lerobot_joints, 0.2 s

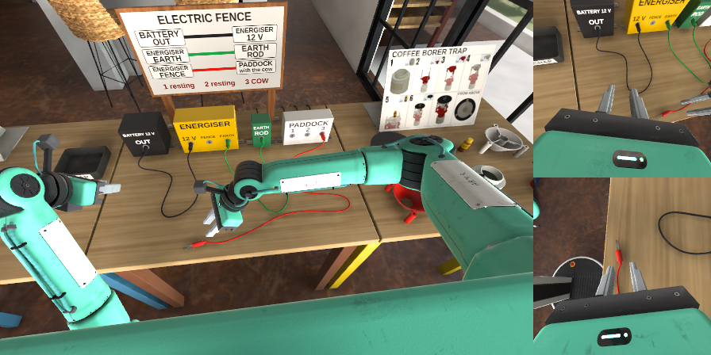R joints 65 20 -96 103 -105 47 -20, 438 116 76, -11 58 -81, 98 20 1, 29. L joints 12 4 23 131 26 -111 153, 512 342 202, 59 -21 -78, -34 -94 0, 29. Torso joints 709. Base. Camera 129 -7 692, 60 -7 -80, -11 -99 0
{"right_j1.pos": 65.2, "right_j2.pos": 20.2, "right_j3.pos": -96.1, "right_j4.pos": 103.4, "right_j5.pos": -104.8, "right_j6.pos": 46.9, "right_j7.pos": -20.4, "right_grip.pos": 26, "left_j1.pos": 11.8, "left_j2.pos": 4.1, "left_j3.pos": 23.0, "left_j4.pos": 130.7, "left_j5.pos": 26.4, "left_j6.pos": -110.8, "left_j7.pos": 152.9, "left_grip.pos": 26, "t1.pos": 709.1, "forward.pos": 0.0, "left.pos": 0.0, "turn_left.pos": 0.0}

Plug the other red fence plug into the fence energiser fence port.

{"right_j1.pos": 64.4, "right_j2.pos": 18.6, "right_j3.pos": -96.5, "right_j4.pos": 101.5, "right_j5.pos": -104.9, "right_j6.pos": 46.5, "right_j7.pos": -21.4, "right_grip.pos": 26, "left_j1.pos": 11.7, "left_j2.pos": 4.1, "left_j3.pos": 23.0, "left_j4.pos": 130.7, "left_j5.pos": 26.4, "left_j6.pos": -110.8, "left_j7.pos": 153.0, "left_grip.pos": 26, "t1.pos": 709.1, "forward.pos": 0.1, "left.pos": 0.0, "turn_left.pos": 0.0}
